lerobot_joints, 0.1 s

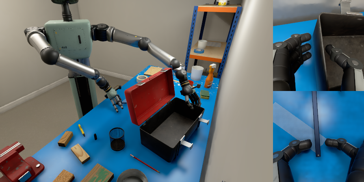R joints 83 -19 -127 84 -23 -24 -162, 391 298 9, 22 55 -81, 97 -24 10, 24, tips 0 -22 129, 23 100 132, 0 20 131, -23 100 132. L joints 72 61 -99 38 -21 16 -160, 694 728 102, 69 12 -71, 38 -90 21, 29, tips 0 24 145, 23 -23 146, 0 -23 146, -23 -22 147. Torso joints 820. Camera 1376 138 714, -82 24 -51, 28 96 0
{"right_j1.pos": 82.7, "right_j2.pos": -18.6, "right_j3.pos": -126.6, "right_j4.pos": 84.3, "right_j5.pos": -23.5, "right_j6.pos": -23.6, "right_j7.pos": -161.8, "right_grip.pos": 19, "right_thumb_x.pos": 0.0, "right_thumb_y.pos": -22.0, "right_thumb_z.pos": 128.9, "right_index_x.pos": 23.0, "right_index_y.pos": 99.7, "right_index_z.pos": 131.7, "right_middle_x.pos": 0.0, "right_middle_y.pos": 20.0, "right_middle_z.pos": 130.6, "right_ring_x.pos": -23.0, "right_ring_y.pos": 99.7, "right_ring_z.pos": 131.7, "left_j1.pos": 72.2, "left_j2.pos": 60.9, "left_j3.pos": -98.9, "left_j4.pos": 37.7, "left_j5.pos": -21.3, "left_j6.pos": 16.4, "left_j7.pos": -159.9, "left_grip.pos": 23, "left_thumb_x.pos": 0.0, "left_thumb_y.pos": 23.7, "left_thumb_z.pos": 144.7, "left_index_x.pos": 23.0, "left_index_y.pos": -23.5, "left_index_z.pos": 146.3, "left_middle_x.pos": 0.0, "left_middle_y.pos": -23.5, "left_middle_z.pos": 146.3, "left_ring_x.pos": -23.0, "left_ring_y.pos": -22.1, "left_ring_z.pos": 146.6, "t1.pos": 819.6}

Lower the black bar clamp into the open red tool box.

{"right_j1.pos": 82.5, "right_j2.pos": -18.6, "right_j3.pos": -126.7, "right_j4.pos": 84.1, "right_j5.pos": -23.3, "right_j6.pos": -23.6, "right_j7.pos": -161.8, "right_grip.pos": 20, "right_thumb_x.pos": 0.0, "right_thumb_y.pos": -22.1, "right_thumb_z.pos": 128.7, "right_index_x.pos": 23.0, "right_index_y.pos": 103.8, "right_index_z.pos": 127.6, "right_middle_x.pos": 0.0, "right_middle_y.pos": 20.2, "right_middle_z.pos": 130.7, "right_ring_x.pos": -23.0, "right_ring_y.pos": 103.9, "right_ring_z.pos": 127.6, "left_j1.pos": 72.2, "left_j2.pos": 60.8, "left_j3.pos": -99.3, "left_j4.pos": 37.7, "left_j5.pos": -20.9, "left_j6.pos": 16.3, "left_j7.pos": -159.6, "left_grip.pos": 22, "left_thumb_x.pos": 0.0, "left_thumb_y.pos": 23.1, "left_thumb_z.pos": 144.7, "left_index_x.pos": 23.0, "left_index_y.pos": -22.6, "left_index_z.pos": 146.3, "left_middle_x.pos": 0.0, "left_middle_y.pos": -22.6, "left_middle_z.pos": 146.3, "left_ring_x.pos": -23.0, "left_ring_y.pos": -21.3, "left_ring_z.pos": 146.6, "t1.pos": 819.0}
